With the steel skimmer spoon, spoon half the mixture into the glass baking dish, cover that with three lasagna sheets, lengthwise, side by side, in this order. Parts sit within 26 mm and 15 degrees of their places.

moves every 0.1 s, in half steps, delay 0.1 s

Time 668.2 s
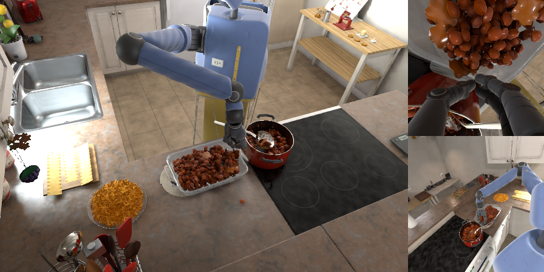C545 R548751490516596523427496569000t500488677i515507679m485509679e436633503

Rt500507499i500496499m500493499
Rt500503499m500497499
Rt500505498i500493498m500496498
Rt500507496i500491496m500494497
Rt500509496i500491496m500493497
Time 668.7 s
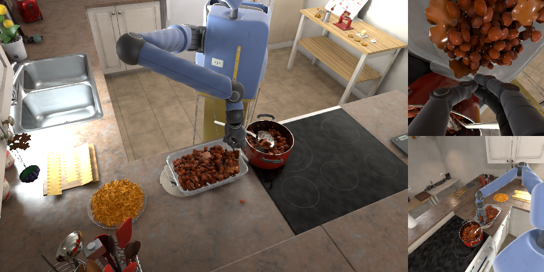C545 R548751490516596523427496569000t500493676i515504678m485504678e436633503

Ri500493497
Rt500507497
hold
hold
hold
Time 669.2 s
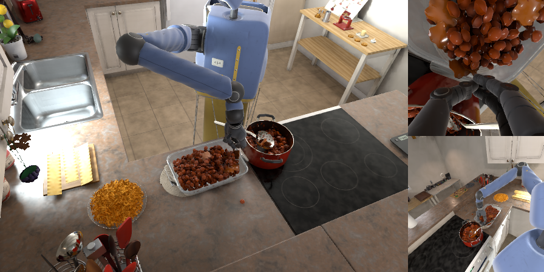C545 R548751490516596523427496569000t500494676i515503678m485504677e436633503

hold
hold
hold
hold
hold
